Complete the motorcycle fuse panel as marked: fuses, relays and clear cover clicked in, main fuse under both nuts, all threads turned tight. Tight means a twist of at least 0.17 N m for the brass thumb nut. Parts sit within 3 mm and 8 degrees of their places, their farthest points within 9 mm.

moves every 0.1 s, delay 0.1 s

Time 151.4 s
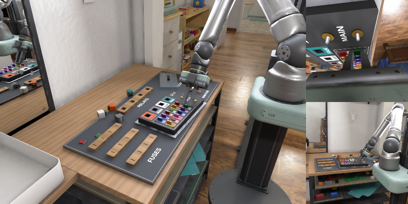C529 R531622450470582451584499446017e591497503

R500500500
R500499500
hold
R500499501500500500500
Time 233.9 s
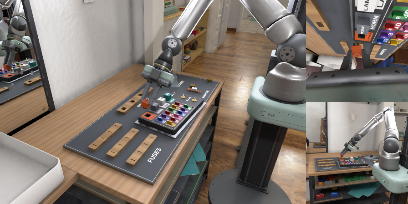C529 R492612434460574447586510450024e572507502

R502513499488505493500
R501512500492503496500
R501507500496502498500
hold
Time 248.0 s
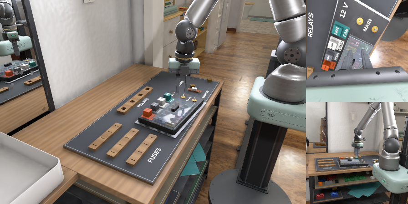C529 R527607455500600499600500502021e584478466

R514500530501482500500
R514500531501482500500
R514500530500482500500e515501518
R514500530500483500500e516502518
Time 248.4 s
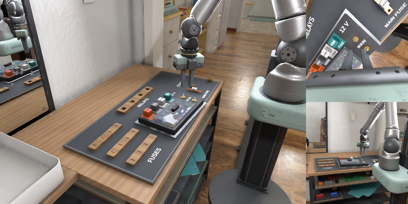C529 R534607471500600500594500533021e591478473

R514500531500483500500
R514501530500482500500
R514503531500482500500
R514505530501482500500
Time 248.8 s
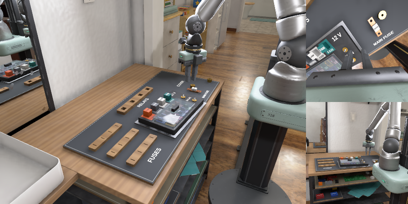C529 R540608482500600499584501554021e598479480

R513509529501482500500
R511516525500482500500
R509522521500483500500e495512518
R507524515500483500500e490512515
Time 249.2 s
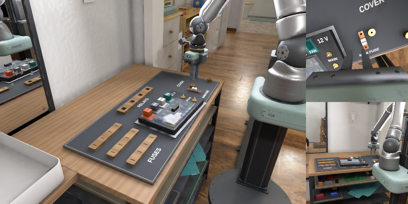C529 R546613495500600499566501575021e599483489

R504522508501484500500e492513516
R502517504501488500500e495512515
R500510501500492500500
R500504500
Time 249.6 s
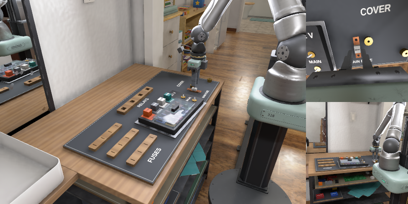C529 R547622498500600500547500588021e597488495

R500501500
hold
hold
R500503501
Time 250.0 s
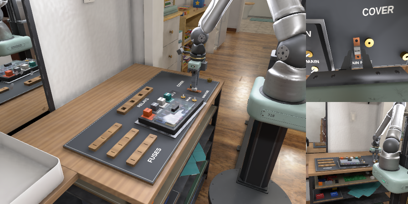C529 R547623498500600500547500588021e597488495

R500506501
R500509500
R500511500
R500509500
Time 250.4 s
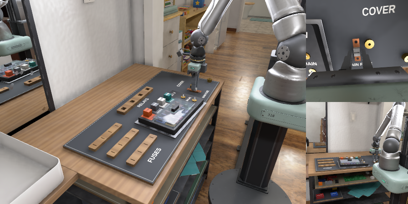C529 R547627498500600500547500588021e594490497

R500505500
hold
R500501500
hold
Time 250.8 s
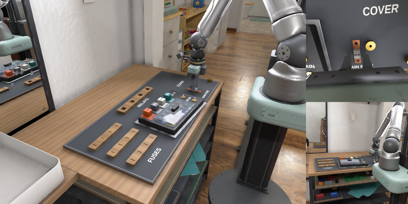C529 R547628498500600500547500588021e593491497

hold
R500500500500500500478
hold
hold
hold
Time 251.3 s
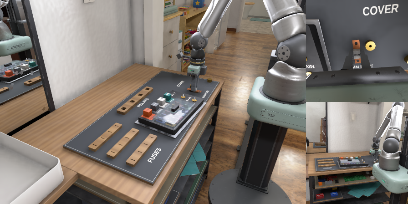C529 R547628498500600500547500588016e593491497

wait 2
R500493500
R500486499500501500500
R498479494500502500500
R495474487
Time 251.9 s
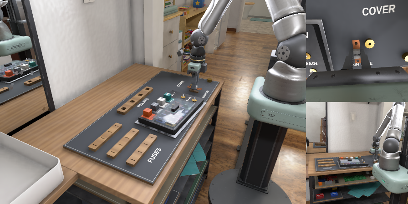C529 R547621496500600500548500587016e596488494

R492474478500502500500
R489478469
R486485461500502500500
R485492457500502500500
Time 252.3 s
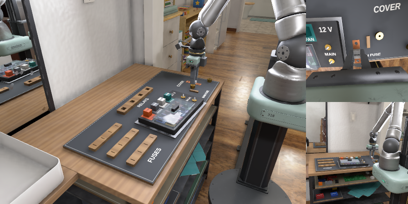C529 R541612481500600500551500586016e596481484

R485497459499502500500
R488500465499502500500
R491505475
R494510484500502500500
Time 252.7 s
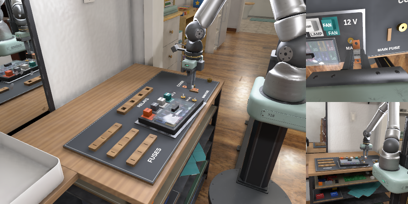C529 R537613469500600500553500585016e589481479

R497512492
R500511497500501500500
R500507500
hold
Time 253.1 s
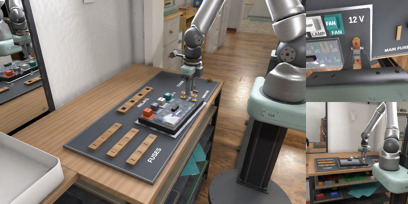C529 R536617467500600500555500584016e584483479

hold
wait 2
R500501500
R500503500
R500505500
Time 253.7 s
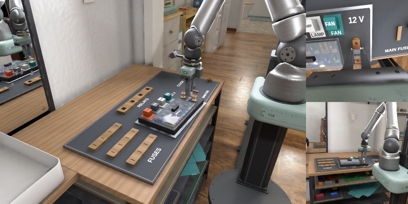C529 R536618467500600500555500584016e584483479

R500505500
R500506500e496504505
R500506500
R500506500
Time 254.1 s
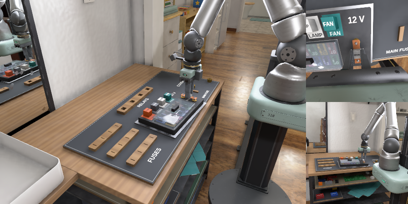C529 R536620467500600500555500584016e582485480

R500505500
hold
hold
R500500500
hold
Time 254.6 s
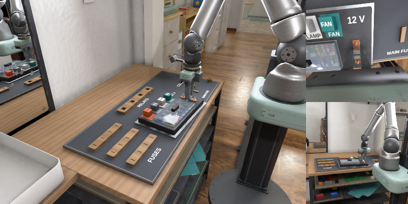C529 R536622467500600500555500584016e580485481

R500500500500500500510
R500500500500500500509
hold
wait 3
R500493500500501500500
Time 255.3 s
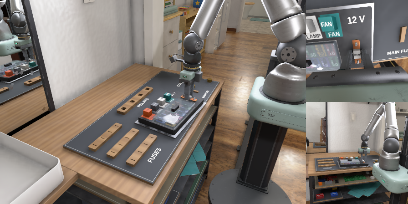C529 R536622467500600500555500584025e580485481

R500486501500502500500
R502483506500503500500
R503485513500503500507
R506490522500503500500
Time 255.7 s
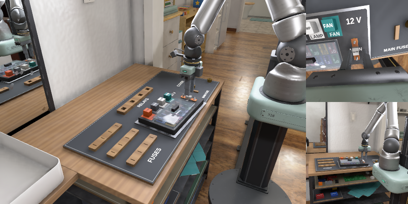C529 R537615469500600500558500582032e587482480

R508496530500504500500
R510500538500504500500
R511501543500503500500
R512500546500503500500
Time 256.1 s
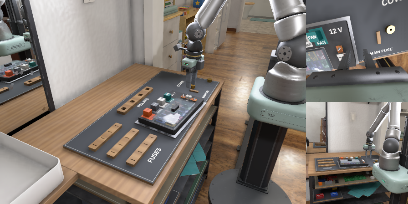C529 R542614488500600500563501578032e594482485

R512500545500504500500
R511502540501504500500e509504511
R509505534501503500500e501503505
R506510524500503500500e496506506
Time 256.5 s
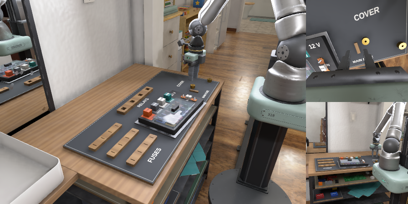C529 R546615503500600500566500575032e599484490

R504515516500504500500e493509510
R502515508e492508509
R501512502501502500500e492506505
R500506500
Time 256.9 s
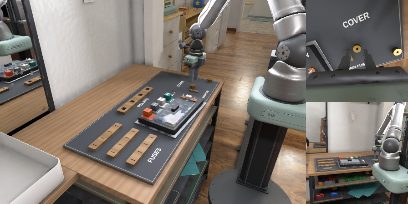C529 R547622508500600500570500572032e596488494

hold
hold
R500503500
R499507500
R499510500
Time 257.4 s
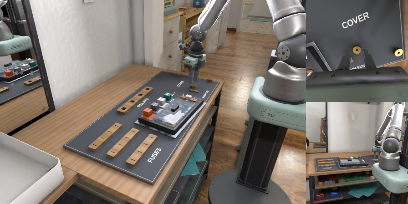C529 R547623508500600500570500571032e595489495

R500511500
R500509500
R500506500
hold
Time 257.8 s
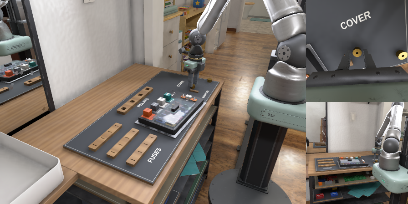C529 R547627508500600500570500572032e592491497

hold
hold
R500500500500500500468
hold
hold
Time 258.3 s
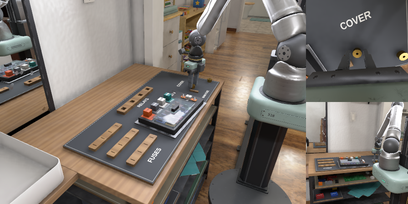C529 R547627508500600500570500572022e592491497

hold
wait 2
R500493500500497500500
R500485499500493500500
R500478493500490500500
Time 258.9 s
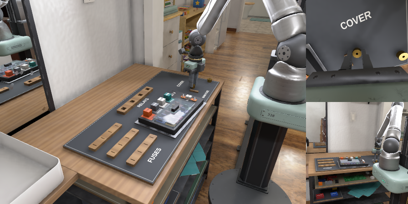C529 R547625508500600500567500574022e594489495

R498473486500488499500
R497472476500487499500
R496474467499487500500
R495480458499487500500
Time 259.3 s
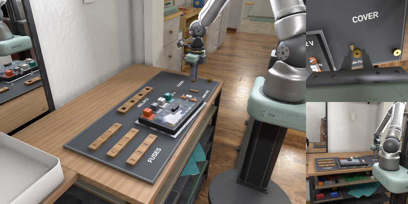C529 R546614500500600501553500585022e600482487

R495486453500488500500
R494492450500488500500
R494497451499487500500
R494500457499487500500
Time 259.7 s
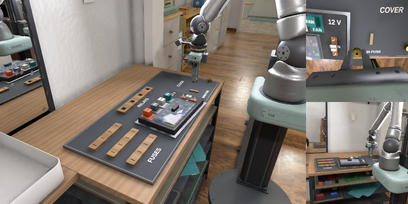C529 R543608479500600501535499594022e597477477

R496502464500487500500
R497508473500487500500
R498513482499488500500
R499514492499491500500
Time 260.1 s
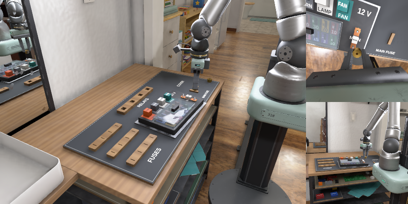C529 R541611464500600500516500599022e592478475

R500511497500494500500
R500506499500497500500
R500502500
hold
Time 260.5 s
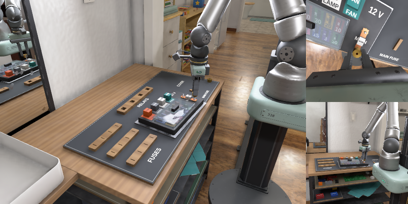C529 R541615463500600500508500600022e589480477

hold
R500501501
R499503502
R499505501
R500505500
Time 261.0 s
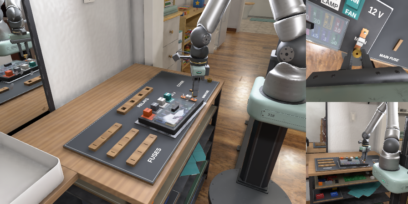C529 R541616463500600500508500600022e587481477

R500505500
R500506500
hold
hold
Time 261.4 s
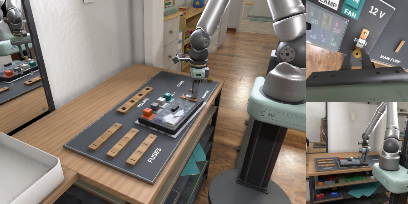C529 R541618463500600500508500600022e586481478

R499502501500522500500
R499502501500544500500
R499502501500552500500
R499502501500553500500e495497485
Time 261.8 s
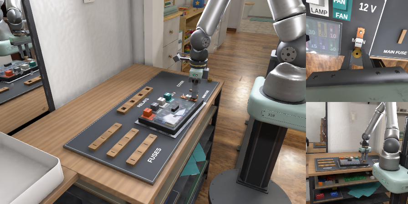C529 R541618463500600500548500588022e584480472

R499502501500553500500
R499502501500553500500
R499502500500553500500
R499502500500554500500
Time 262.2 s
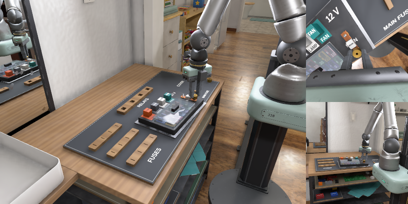C529 R541618463500600500599500516022e582478465

R499502500500553500500
R499502500500553500500
R499502500500553500500
R499502501500553500500
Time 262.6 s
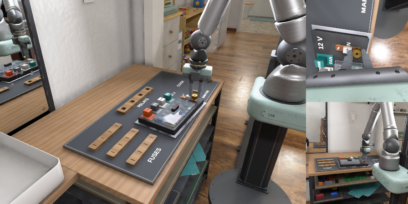C529 R542618463500600500585500448022e580478459

R499502501500553500500
R498502501500553500500
R498502501500553500500
R498502501500553500500
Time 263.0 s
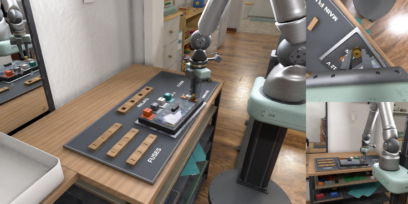C529 R542618463500600500512500401022e578477452

R498502501500553500500
R498502501500553501500
R498502501500553501500
R498502501500553500500e494502491
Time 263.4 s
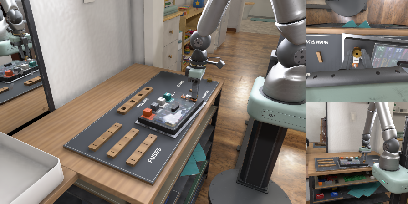C529 R542618463500600500437500422022e576477446

R498502501500553500500
R498502501500553501500
R499502501500553501500
R499502501500554500500
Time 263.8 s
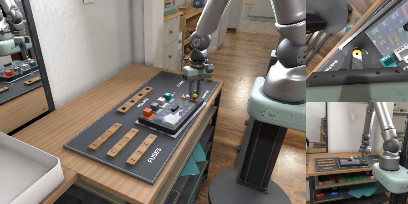C529 R542618463500600500402500481022e575478441

R499502501500554500500
R499502501500553501500
R499502501500553500500
R499502501500553500500
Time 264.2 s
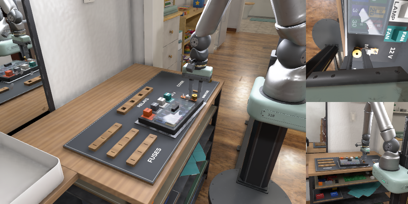C529 R541618463500600499419500558022e572479434

R499502501500553500500
R499502501500553500500
R499502501500553500500
R499502501500553500500e492508483
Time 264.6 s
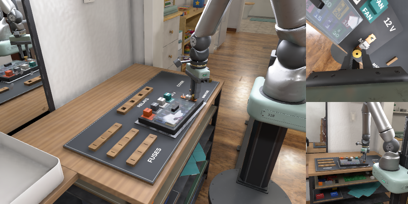C529 R541618463500600500486500599022e570482426

R499502501500553500500
R499502501500553500500
R499502501500553500500
R499502501500550500500
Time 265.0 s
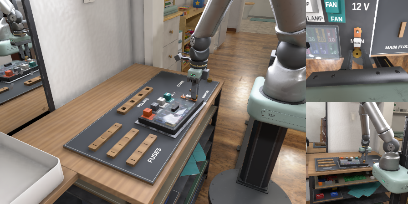C529 R541618463500600500561500579022e567486417

R499502501500531500500
R499502500500511500500
hold
hold
